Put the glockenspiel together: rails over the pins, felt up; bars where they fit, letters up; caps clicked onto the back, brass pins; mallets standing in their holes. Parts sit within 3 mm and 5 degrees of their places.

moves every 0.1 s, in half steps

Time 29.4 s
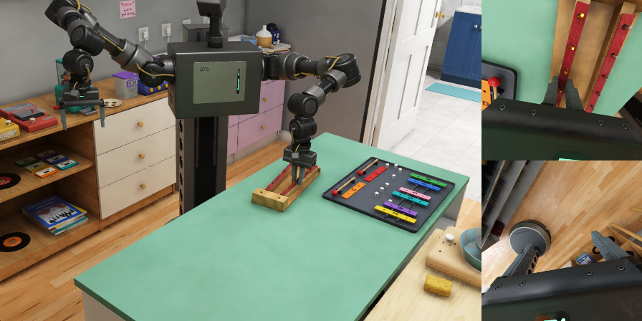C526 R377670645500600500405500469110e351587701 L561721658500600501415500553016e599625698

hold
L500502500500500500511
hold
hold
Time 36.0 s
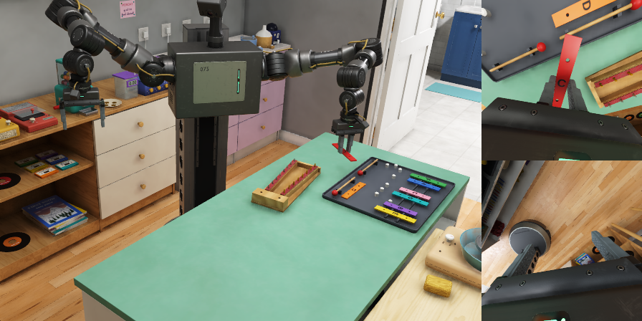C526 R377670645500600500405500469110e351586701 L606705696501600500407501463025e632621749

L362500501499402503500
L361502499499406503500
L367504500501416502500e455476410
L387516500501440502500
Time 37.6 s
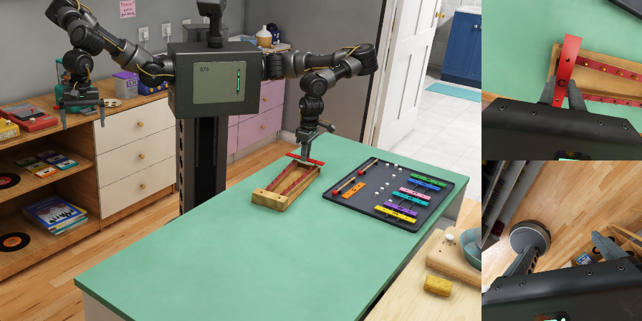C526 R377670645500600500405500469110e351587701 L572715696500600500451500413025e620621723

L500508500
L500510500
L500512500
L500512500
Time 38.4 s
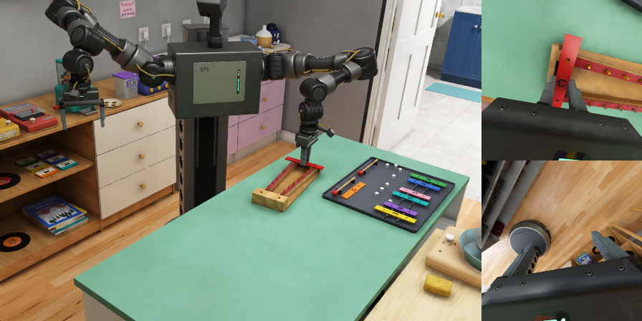C526 R377670645500600500405500469110e351587701 L572719696500600500451500413025e621624722

hold
hold
L500500500500500500510
L500500500500500500503
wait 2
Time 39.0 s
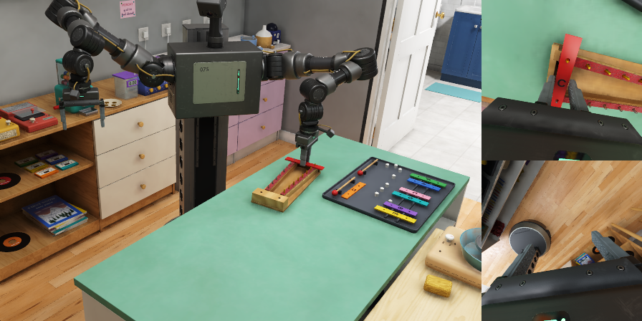C526 R377670645500600500405500469110e351587701 L572719696500600500451500413027e621625722

hold
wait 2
L501482502
L503462498500502500509
L519436485500514500500e502452527
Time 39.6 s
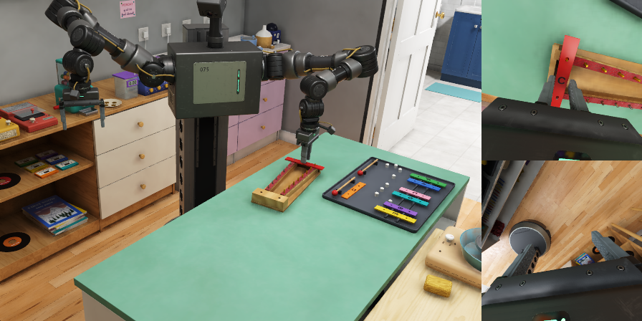C526 R377670645500600500405500469110e351587701 L573715696500600500450500413028e621622723

L536428470500530500500
L558442453500558500500
L571470443500582500500
L579492436500598500500e505498509
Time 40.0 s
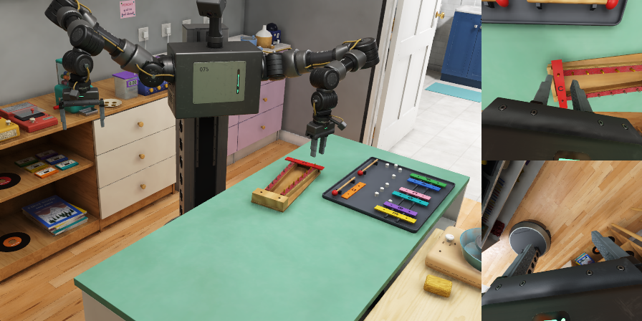C526 R376670645500600500405500469110e351587701 L584705686500600500419500441037e622616729

L581500435500600500500e499498498
L581500435499600498500e495498491
L581500435499602498500e491498484
L581500435499602498500e484494477
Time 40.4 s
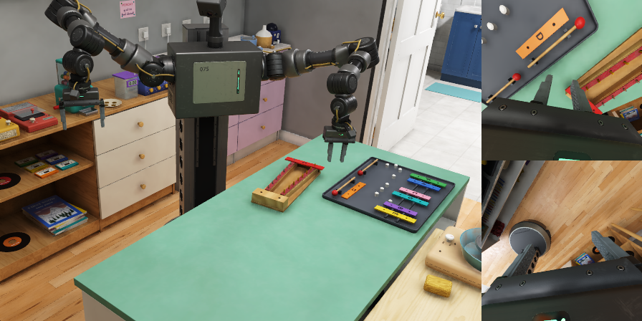C526 R376670645500600500405500469110e351587701 L599705674500600501400500504037e621616728

L580504434499600498500e480494470
L575516438497592499500e479504464
L568532445497580499500e483520462
L547552461499552498500e493544467
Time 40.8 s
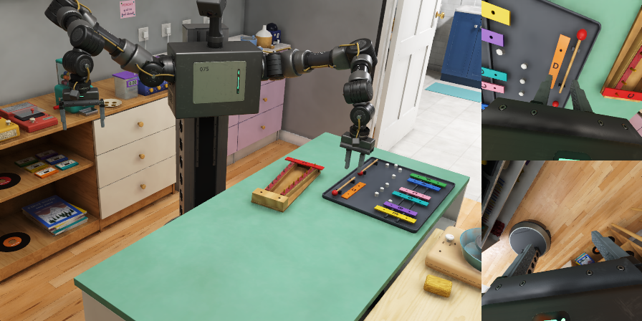C526 R376671645500600500405500469110e351587701 L613709663499600500419500558037e618617721

L523564480499524498500
L509558495
L502540499500502500500
L500520500
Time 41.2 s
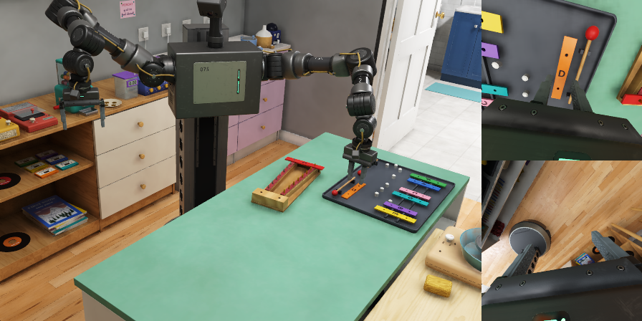C526 R377670645500600500405500469110e351587701 L615719661500600500422500563037e618624718

hold
L500502500e505508504
hold
hold
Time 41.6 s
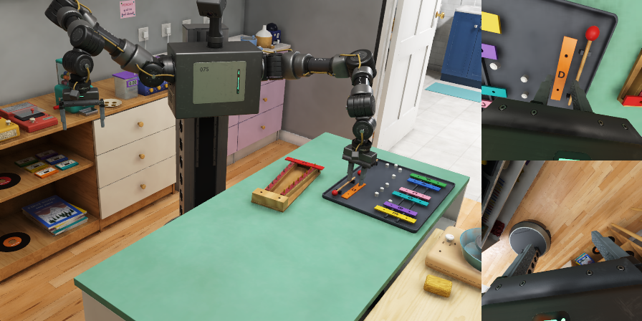C526 R377670645500600500405500469110e351587701 L615719661500600500422500563037e618626718

L500500500
hold
hold
L500512500
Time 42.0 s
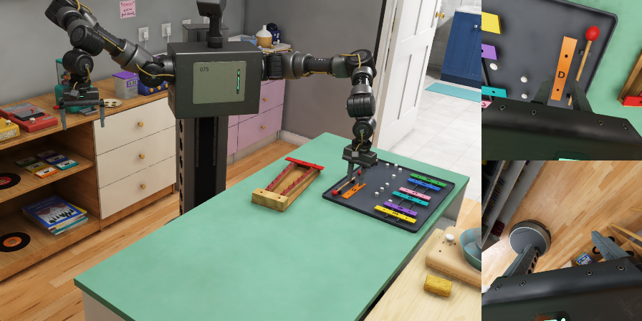C526 R376670645500600500405500469110e351587701 L615719661500600500422500563037e618626718

L499524498
L499534498
L499534498
L500528500
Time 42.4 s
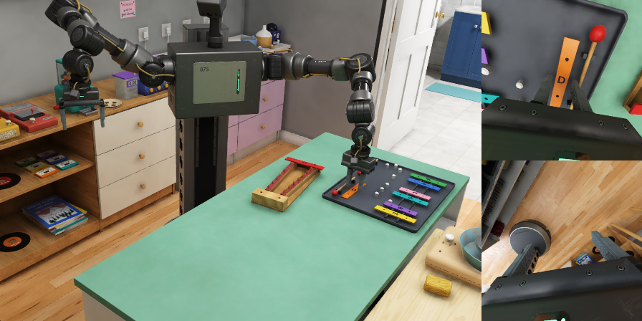C526 R377670645500600500405500469110e351587701 L615725661500600501422500563037e618629716

L500520500
L500512500
hold
Le505508504
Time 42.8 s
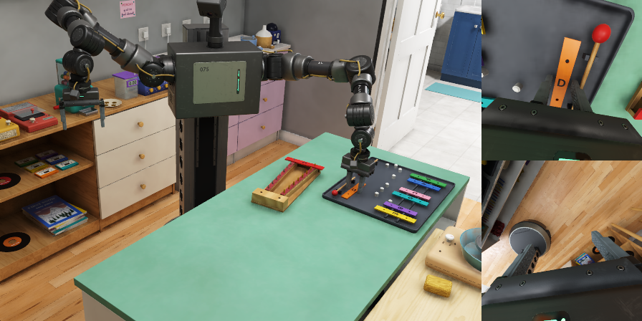C526 R377670645500600500405500469110e351587701 L615728661500600500422500563037e618631716

L501500502500500500464
hold
hold
L500500500
